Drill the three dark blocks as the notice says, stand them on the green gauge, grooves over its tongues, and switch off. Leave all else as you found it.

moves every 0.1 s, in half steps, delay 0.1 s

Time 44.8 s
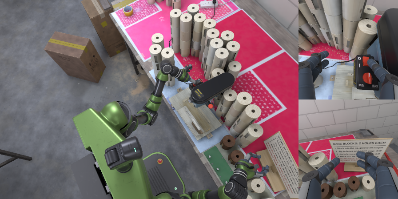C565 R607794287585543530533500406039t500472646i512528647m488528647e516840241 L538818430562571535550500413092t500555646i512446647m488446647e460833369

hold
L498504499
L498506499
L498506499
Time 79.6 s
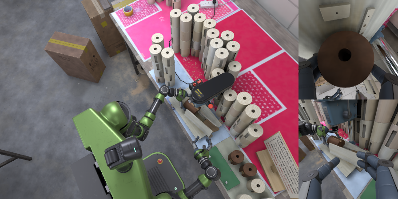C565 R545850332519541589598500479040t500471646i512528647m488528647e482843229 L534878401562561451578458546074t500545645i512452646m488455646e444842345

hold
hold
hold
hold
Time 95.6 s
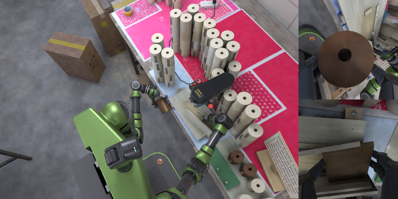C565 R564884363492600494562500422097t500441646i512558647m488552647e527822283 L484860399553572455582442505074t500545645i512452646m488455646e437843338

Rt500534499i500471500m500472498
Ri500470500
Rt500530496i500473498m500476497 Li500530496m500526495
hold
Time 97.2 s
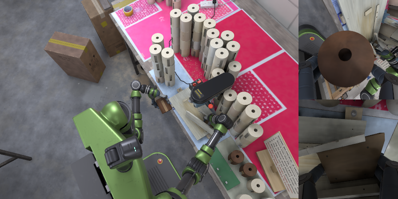C565 R564884363493600494562500422077t500450646i512548646m488541645e527822283 L484860399553572455582442505074t500545645i512452646m488455646e437843338

hold
hold
hold
hold
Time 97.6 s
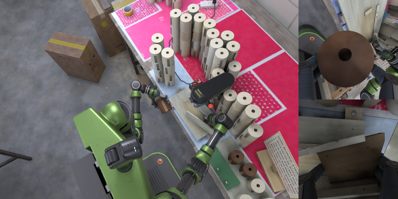C565 R564884363493600494562500422077t500450646i512548646m488541645e527822283 L484860399553572455582442505074t500545645i512452646m488455646e437843338

hold
hold
hold
hold
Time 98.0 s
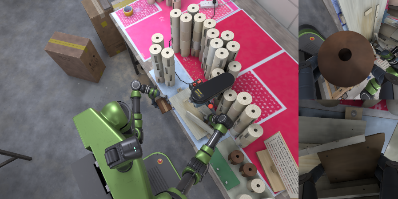C565 R564884363493600494562500422077t500450646i512548646m488541645e527822283 L484860399553572455582442505074t500545645i512452646m488455646e437843338

hold
hold
hold
hold
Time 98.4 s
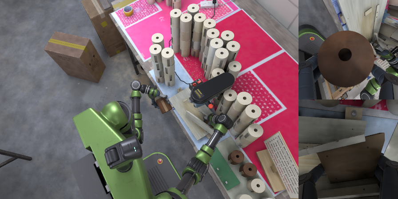C565 R564884363493600494562500422077t500450646i512548646m488541645e527822283 L484860399553572455582442505074t500545645i512452646m488455646e437843338

hold
hold
hold
R495482493501498498500
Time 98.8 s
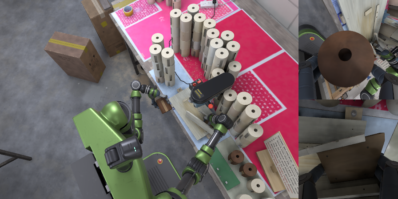C565 R564884363493600494562500422077t500450646i512548646m488541645e527822283 L484860399553572455582442505074t500545645i512452646m488455646e437843338

R490470490502496497500
R484466485509490492500
R479472481513484487500
R476476476519480482500
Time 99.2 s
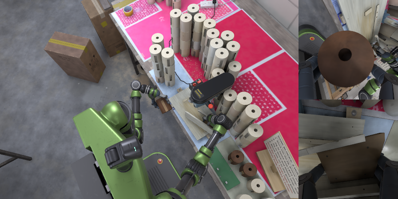C565 R563880361496600496565500424077t500450646i512548646m488541645e525824281 L484860400553572455582442505074t500545645i512452646m488455646e437843338

R471480472522478479500
R468482472526480477500
R469482475527484475500
R474482482528492474500
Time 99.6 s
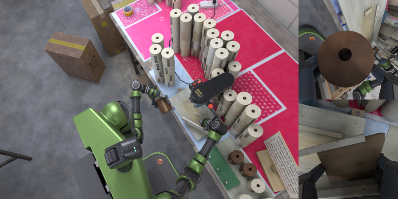C565 R558877358509599510574500433077t500450646i512548646m488541645e517832272 L484860399553572455582442505074t500545645i512452646m488455646e437843338

R480480487531498474500
R482480491533502475500
R483480492533506475500
R484482495533510475500
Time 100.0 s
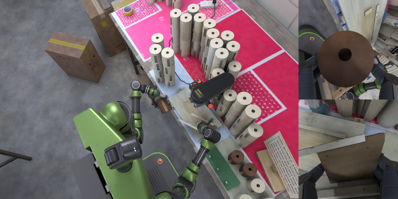C565 R555874356524593528575500434077t500450646i512548646m488541645e508839260 L484860399553572455582442505074t500545645i512452646m488455646e437843338

R482484496533512475500
R480488497533514475500
R480490497531514474500
R480494497530516475500
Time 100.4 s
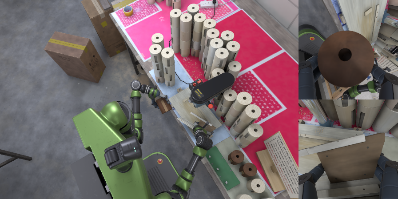C565 R552872356540581542570502429077t500450646i512548646m488541645e499842249 L484860399553572455582442505074t500545645i512452646m488455646e437843338

R481496498530516475500
R483500499530516475500
R484500500531516474500
R483502502531514474500
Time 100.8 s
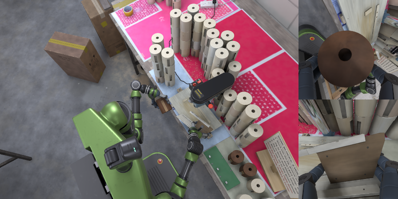C565 R550871357556566550563505423077t500450646i512548646m488541645e493843238 L484860399553572455582442505074t500545645i512452646m488455646e437843338

R485504503531514474500
R485506503531512471500
R485508506531512471500
R485510506529510469500
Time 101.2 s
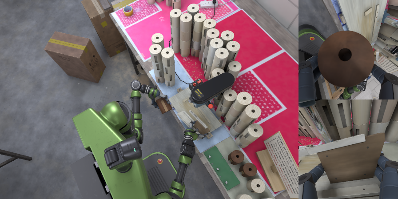C565 R547872358570545555558509419077t500450646i512548646m488541645e490843232 L484860399553572455582442505074t500545645i512452646m488455646e437843338

R485512509529510469500
R486514512529508469500
R486516514529508469500
R486518514526508470500
